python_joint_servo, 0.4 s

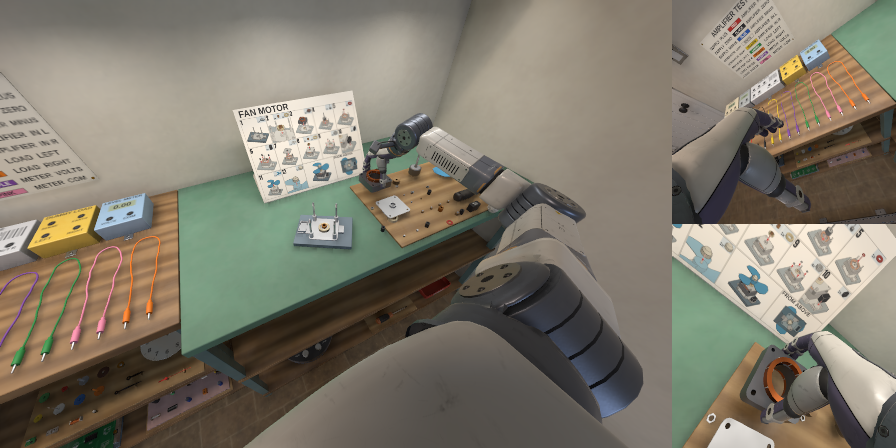R joints 25 72 -16 90 65 -64 14, 558 -536 78, 0 1 -100, 99 -14 0, 80, tips 15 0 126, 23 95 126, 6 95 125, -10 42 56, -22 41 51. L joints 89 96 -51 126 94 -89 31, 381 399 304, 0 0 -100, -100 0 0, 96, tips 15 12 123, 21 -106 124, 4 -106 125, -13 -107 122, -28 -104 102. Torso joints 618. Base. Camera 116 -48 530, 55 -40 -73, -59 -81 0
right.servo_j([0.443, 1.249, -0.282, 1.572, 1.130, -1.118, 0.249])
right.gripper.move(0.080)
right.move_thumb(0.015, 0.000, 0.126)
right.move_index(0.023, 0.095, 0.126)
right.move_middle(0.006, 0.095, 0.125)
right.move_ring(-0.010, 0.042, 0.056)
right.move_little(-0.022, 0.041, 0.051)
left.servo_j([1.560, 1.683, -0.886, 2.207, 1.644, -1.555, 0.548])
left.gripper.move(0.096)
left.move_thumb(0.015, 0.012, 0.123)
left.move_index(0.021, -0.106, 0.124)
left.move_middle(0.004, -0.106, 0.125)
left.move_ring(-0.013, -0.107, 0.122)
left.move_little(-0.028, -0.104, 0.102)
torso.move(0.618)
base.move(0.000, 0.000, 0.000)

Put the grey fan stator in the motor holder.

right.servo_j([0.539, 1.257, -0.265, 1.762, 1.335, -1.261, 0.033])
right.gripper.move(0.065)
right.move_thumb(0.016, 0.035, 0.125)
right.move_index(0.023, 0.079, 0.128)
right.move_middle(0.005, 0.074, 0.123)
right.move_little(-0.021, 0.041, 0.051)
left.servo_j([1.559, 1.688, -0.887, 2.208, 1.646, -1.552, 0.546])
